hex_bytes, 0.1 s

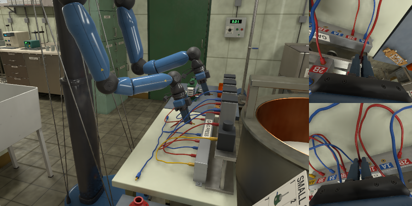R 167 491 993, 33 93 -16, 43 0 90, 11. L 288 395 1150, 37 93 -7, 19 0 98, 11. Base. Camera 584, 0 37 93, 100 0 0

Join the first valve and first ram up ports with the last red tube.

7D28488AA7CA7FD79DFFF7A17F483782580586AFFF800800800
